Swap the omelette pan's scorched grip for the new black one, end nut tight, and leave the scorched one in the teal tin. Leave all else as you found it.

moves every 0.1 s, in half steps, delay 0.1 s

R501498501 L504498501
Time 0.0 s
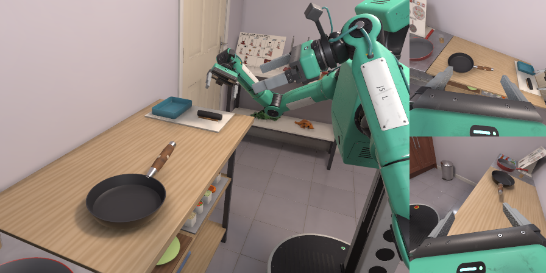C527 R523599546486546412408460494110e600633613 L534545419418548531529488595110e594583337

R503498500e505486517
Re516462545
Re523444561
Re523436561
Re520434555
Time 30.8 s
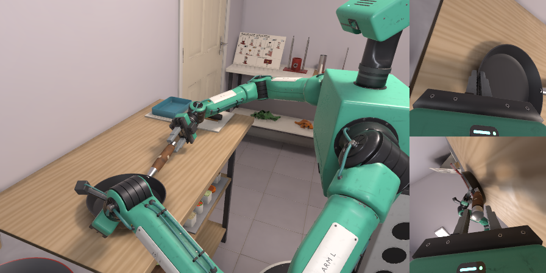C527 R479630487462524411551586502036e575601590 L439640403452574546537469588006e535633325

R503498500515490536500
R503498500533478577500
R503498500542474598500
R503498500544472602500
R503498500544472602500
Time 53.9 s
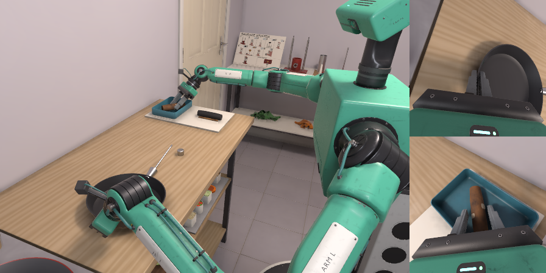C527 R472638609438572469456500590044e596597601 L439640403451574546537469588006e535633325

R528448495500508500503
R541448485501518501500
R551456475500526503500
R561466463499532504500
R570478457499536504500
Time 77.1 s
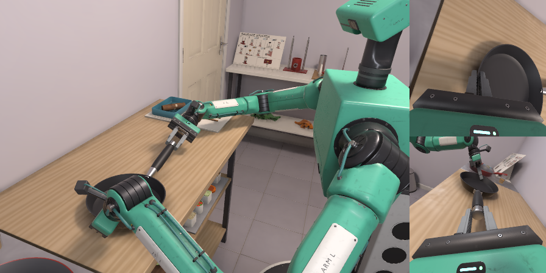C527 R479629487463525411410467528026e578617586 L439640403451574546537469588006e535633325

R501498501458528399500
R501498501459526400500
R501498499458526402500
R501498499459528400500e487458507
R503498500459528400500
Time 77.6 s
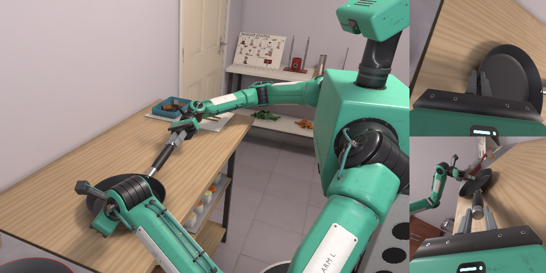C527 R478629487463524410433560544026e576607589 L439640403451574546537469588006e535633325

R501498499459528400500
R501498499459528400500
R501498499458528399500e486458503
R501498499459528400500
R501498499458526402500
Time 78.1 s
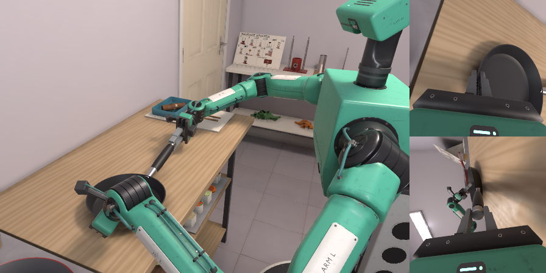C527 R479629487463525411519596518026e573597590 L439640403451574546537469588006e535633325

R501498499460526408500
R501498499475516440500
R501498499493504482510e490488496
R501498499515490536500
R503498500533480577500
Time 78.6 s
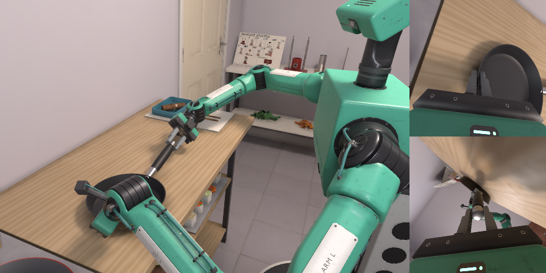C527 R478629487463525411564576494036e572592590 L439640403451574546537469588006e535633325

R503500503541474597500
R501498501542472601500
R503498500541472600500e509544494
R503498500541474600500
R503498500541474600500
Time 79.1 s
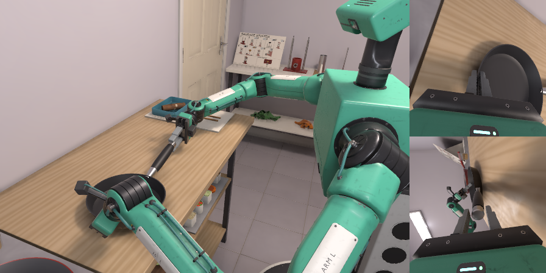C527 R478629487463525410482593533036e575603590 L439640403451574546537469588006e535633325

R503498500542472601500
R501498501542472601500e504538490
R501498501541474600500
R503498500541474600500
R503498500542472601500
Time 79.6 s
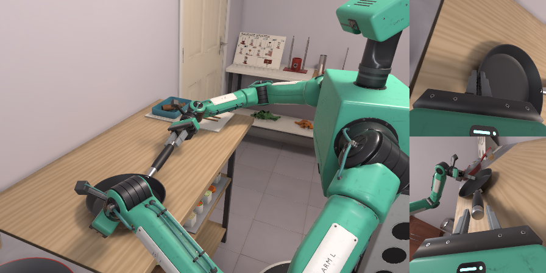C527 R478629487463525411413525543036e577613588 L439640403451574546537469588006e535633325

R503498500542472601500
R501498499541472600500e503536483
R503498500542474598500
R501498501541474600500
R503500500541472600500
